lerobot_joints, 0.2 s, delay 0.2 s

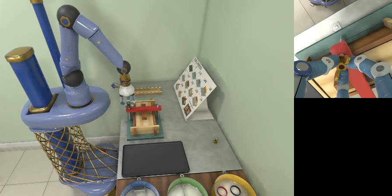R joints 47 14 39 138 -15 32 -27, 358 -54 151, 2 1 -100, 85 52 2, 10, tips 0 -14 147, 9 6 146, -12 7 147. Torso joints 575. Base. Camera 420 -879 817, 5 80 -60, 100 -8 -2
{"j1.pos": 47.2, "j2.pos": 13.6, "j3.pos": 39.2, "j4.pos": 137.7, "j5.pos": -15.3, "j6.pos": 31.8, "j7.pos": -27.2, "grip.pos": 7, "thumb_x.pos": 0.0, "thumb_y.pos": -13.9, "thumb_z.pos": 146.9, "index_x.pos": 9.2, "index_y.pos": 6.5, "index_z.pos": 146.4, "middle_x.pos": -11.7, "middle_y.pos": 6.7, "middle_z.pos": 147.2, "t1.pos": 575.2, "forward.pos": 0.0, "left.pos": 0.0, "turn_left.pos": 0.0}

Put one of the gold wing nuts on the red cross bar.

{"j1.pos": 45.8, "j2.pos": 15.1, "j3.pos": 37.9, "j4.pos": 138.0, "j5.pos": -17.4, "j6.pos": 30.3, "j7.pos": -25.4, "grip.pos": 0, "thumb_x.pos": 0.0, "thumb_y.pos": 2.9, "thumb_z.pos": 138.0, "index_x.pos": -9.1, "index_y.pos": -2.8, "index_z.pos": 134.5, "middle_x.pos": 7.0, "middle_y.pos": -8.8, "middle_z.pos": 133.1, "t1.pos": 575.2, "forward.pos": 0.2, "left.pos": 0.1, "turn_left.pos": 0.0}
